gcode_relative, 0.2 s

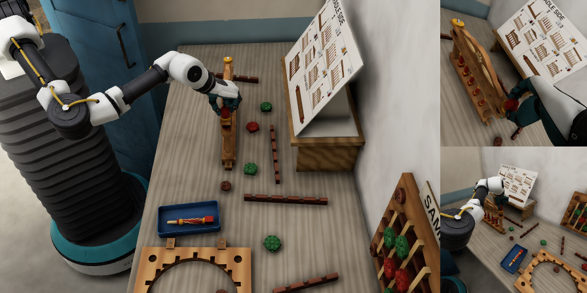R 464 -521 241, 0 -1 -100, 100 -7 0, 23, tips 14 27 124, 24 64 125, 7 66 125, -10 41 57, -21 41 52. Base. Camera 42 -1302 1024, 31 61 -73, 86 -51 -6

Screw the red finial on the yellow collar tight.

G91 G1 X0.4 Y0.0 Z0.1 A0.1 B0.0 C-7.8 S8.2
M100 (thumb) 1.4 3.6 -3.0
M100 (index) 0.1 -2.6 -1.2
M100 (middle) -0.8 -1.8 -1.3
M100 (ring) -0.3 1.3 -0.6
